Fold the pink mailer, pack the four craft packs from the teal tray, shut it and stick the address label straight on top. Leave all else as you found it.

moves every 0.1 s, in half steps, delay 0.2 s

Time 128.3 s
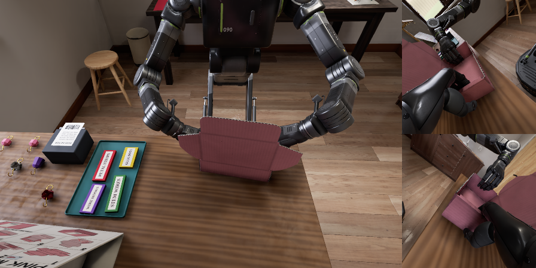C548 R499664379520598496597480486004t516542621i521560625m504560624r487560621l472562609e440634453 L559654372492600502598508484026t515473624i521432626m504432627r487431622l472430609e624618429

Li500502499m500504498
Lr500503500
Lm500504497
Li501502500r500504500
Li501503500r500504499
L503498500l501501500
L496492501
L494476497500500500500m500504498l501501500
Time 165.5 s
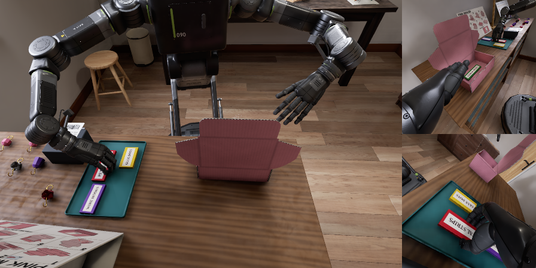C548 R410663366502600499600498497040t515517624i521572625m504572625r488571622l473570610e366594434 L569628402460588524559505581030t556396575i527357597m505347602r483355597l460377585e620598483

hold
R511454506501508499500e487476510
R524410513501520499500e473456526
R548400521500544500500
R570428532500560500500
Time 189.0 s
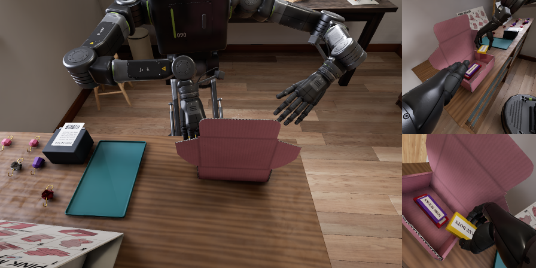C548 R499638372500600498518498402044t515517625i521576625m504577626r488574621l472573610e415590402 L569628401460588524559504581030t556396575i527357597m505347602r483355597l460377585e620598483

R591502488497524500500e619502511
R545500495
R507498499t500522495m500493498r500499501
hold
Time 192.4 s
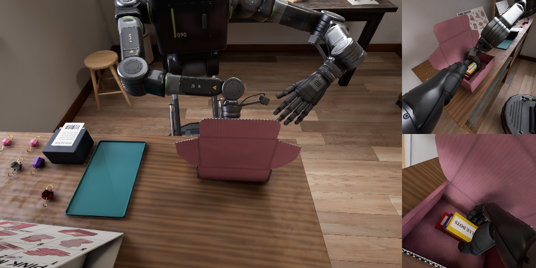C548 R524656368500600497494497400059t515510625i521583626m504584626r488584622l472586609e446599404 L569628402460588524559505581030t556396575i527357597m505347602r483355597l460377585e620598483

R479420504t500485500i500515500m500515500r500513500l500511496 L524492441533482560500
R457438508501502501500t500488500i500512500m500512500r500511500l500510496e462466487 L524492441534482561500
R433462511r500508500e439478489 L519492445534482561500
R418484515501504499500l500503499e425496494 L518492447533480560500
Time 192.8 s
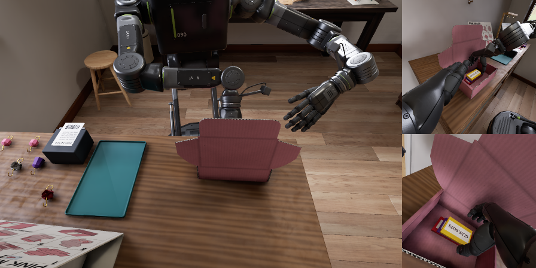C548 R522644369500600497494497400080t515500625i521594626m504594626r488594622l473593607e444594402 L572627394435569531549508587030t556396575i527357597m505347602r483355597l460377585e616606475

R408494517501506499500l499502499e418502498 L517494445533480560500
R411500517501506501500e422502503 L511496442531482559500
R425518514501504501500 L487496426523486544500
R445536512 L461496419514492523500
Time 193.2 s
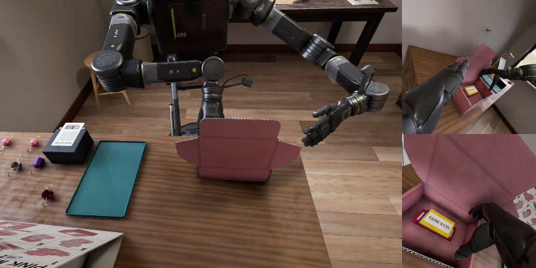C548 R509640371500600497491497400093t515493625i521601626m504601626r488602622l473600605e429592401 L575624383410530532536505593030t556396575i527357597m505347602r483355597l460377585e608615463

R467542506 L444496448505496509500
R487536504 L448496492
R499522504 L467498538
Ri500501500 L483498560
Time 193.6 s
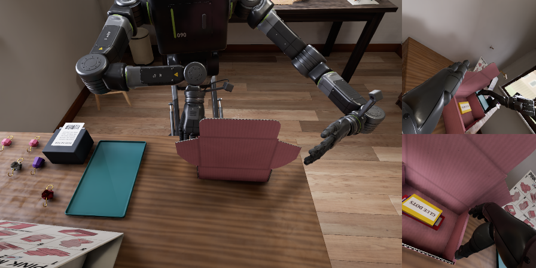C548 R494645373500600498489498401094t515492624i521601626m504601626r488602622l473598606e418595403 L570623367404500527527500596030t556396575i527357597m505347602r483355597l460377585e598618451

L482498565e534510573
L469498560e530506568
Ri500501500m500501500 L456498556r500502502e521506560
R494520506t502506502i500499501m500500499 L447500548e507518551
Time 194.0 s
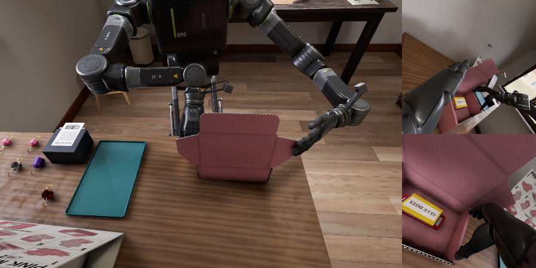C548 R495646373501600499489499401095t514492624i521601626m504601626r488602622l473598606e417596403 L565623375403500526526500597030t556396575i527357597m505347602r483354596l460377585e603622464

Rt502510503i500496501m500498500 L439498534r499502503e494526534
L432498518
L429498496m499502503r499502503
Rt503507502i500497501 L434500477m497503504
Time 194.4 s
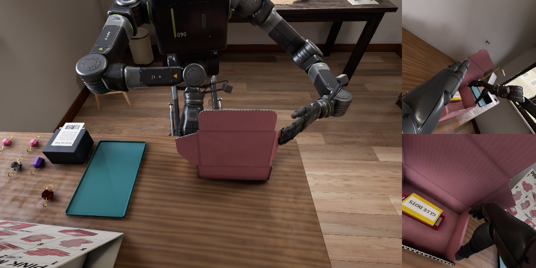C548 R495646373501600499489499401094t513492624i521602625m504600625r488602622l473598606e417596403 L555623386403500525525500597031t556396575i527356597m505345600r483354596l460377585e605625475

Rt503506502m500501500 L446500458m497504505r501500500
Rt503505502i501498501 L460500447m497504505r500499499
Rt502506502i501497501 L481500454m499504504
Rt501508502i501497501m500499500 L496498473m500503503
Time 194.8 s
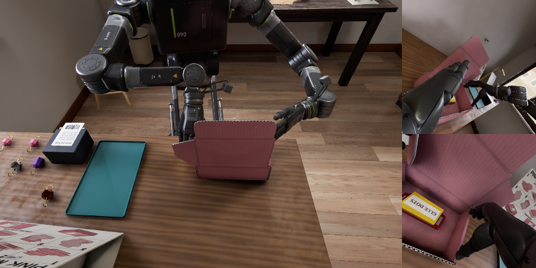C548 R494646373501600499489499401093t513493624i520602625m504599626r488602622l473598606e417596403 L543622383403500525525500597031t556396575i527357597m504345600r482356598l460377585e601629471

Rt500509502i501497501 L502498490m500501501
Lm501499499
hold
Lm501497497
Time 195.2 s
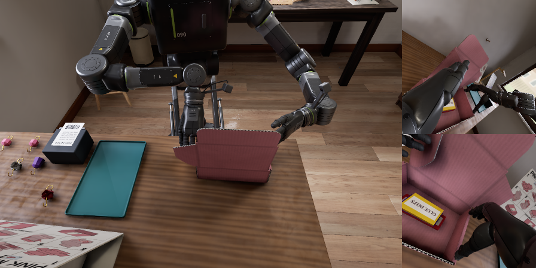C548 R495646373501600499489499401093t515492624i520601626m504599626r488602622l473598605e417596403 L541622377404500526526500596028t556396575i527357597m503350606r482355597l460377585e598629465

Lm501497497
Rt501508502 L498498507m501496496
L501500547499502499500m501496496
Ri501498501m500501500 L507504588494504494500m501497496e537492579
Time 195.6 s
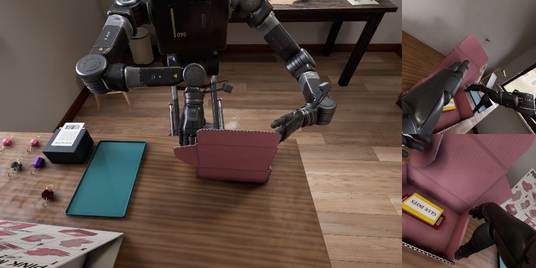C548 R495646373501600499489499401093t515492624i520601626m504599626r488602622l472599605e417596403 L541622377404500526526500596029t556396575i527357597m504349605r482355597l460377585e598629465

Rt500508502 L520520587478514480500m501499498e534484559
L531536559458526465500e520482515
L542548535447532457500m501500500
Rt500508502i500497501m500499500 L543548522444534454500m499501501
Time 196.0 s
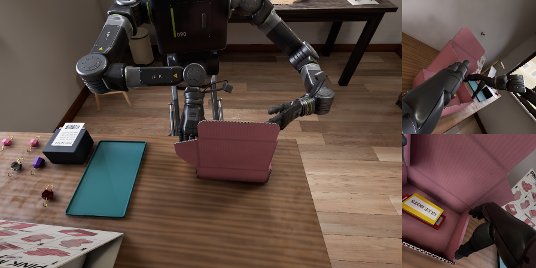C548 R495646373501600499489499401092t515493625i520601626m504599626r488602622l472599605e417596403 L544626392406513532533507594030t556396575i527357597m505346600r482355597l460377585e604627476

R497520503 L542548521446534452500m499501502
L539548518446532452500
L538546499441532456500
Rt501508502 L533544477440532461500
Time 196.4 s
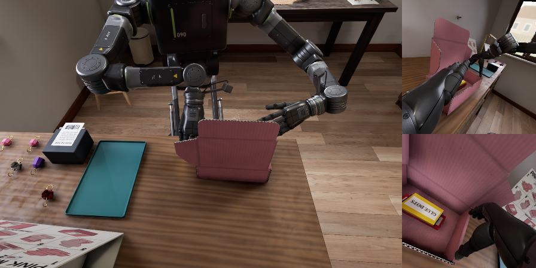C548 R495646373501600499489499401092t514492624i520601626m504599626r488602622l472599605e417596403 L554638398426556538559526576030t556396575i527357597m504346601r482355597l460377585e606624473

L529542455438532465500
L527540444437532469500e485494456
L525540437436532470500
Rt501507502i501498501 L524544441437530472500
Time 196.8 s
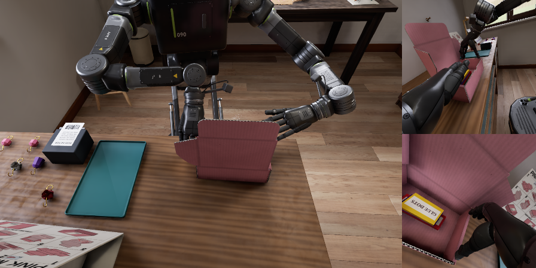C548 R495646373501600499489499401092t514493624i520601626m504599626r488602622l472599605e417596403 L562649392453586520582534546030t556396575i527357597m504346602r482355597l460377585e605623467

Rm500501500 L515566464459518481500
L504582487
L500560500
L500532503m500500499r500502502
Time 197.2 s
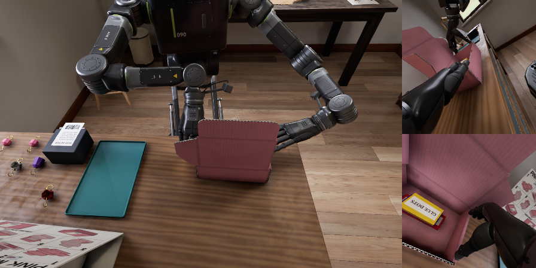C548 R495646373501600499489499401092t515492624i520600626m504599626r488602622l472599605e417596403 L567659381469595495593531520030t556396575i527357597m504346602r482355597l460377585e601623461

Rt500508502i500497501m500499500 Lm500502503r500504505
Li500503504m500504505
Li500505507r500508509
R499514501t500514503i500494502m500498500r500496500l500499500 Li500506508m500508509r500508510
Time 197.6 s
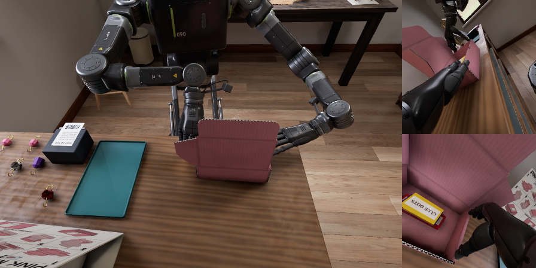C548 R494646373501600499489499401092t515493625i520600626m504599626r488602622l472599605e418596403 L567664381466594491592535518035t556396575i527353592m505341595r482350590l460377585e599626461

R497500503499502501500t501522503i500490502m500496500 Li500505507r500509511
R491480503497504497500t501522503i500489502r500495500l500499501 Li499508509m499506507r500509510
R484458498492508489500t501518501m500497500e473482501 Li499508510m499505506r500509511
R473448498486512474500t500509499i500496500m500498500r500497500l499500500 Li499509510m499506506r499507508
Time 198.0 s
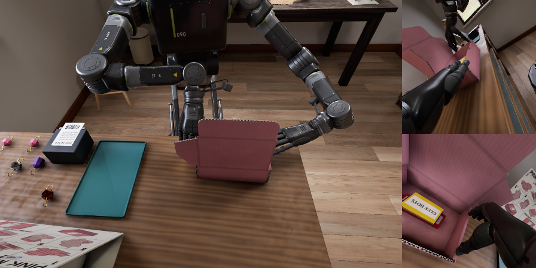C548 R494645374501600499488499401083t515499626i520597627m504597626r488599622l473596606e418596403 L567664380466594491592535518033t556396575i527352592m505346600r483352593l460377585e599626461

R462454498484516457500t500505499i500497500m500498500 Lr499507509
R458470496484516452500t499481497i501507497m500497499r500497500l500498501 Lm499505506r499509510
R463480496484514457500t499483498i501507498r500496500 Li499507507m500503504r500510511
R469484497485514462500t500488498i501500498m500495500r500496500l500498501
